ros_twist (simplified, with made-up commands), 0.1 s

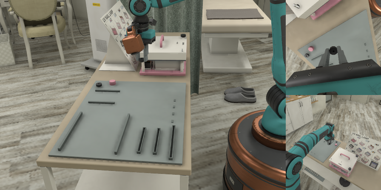R 605 386 143, 0 1 -100, -99 -13 0, 25. Camera -35 1363 610, 48 -73 -48, -85 -53 -5

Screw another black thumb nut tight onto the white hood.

twist: {linear: {x: -0.077, y: -0.151, z: 0.047}, angular: {x: -0.04, y: -0.01, z: 1.49}}
gripper: {position: 0.000}
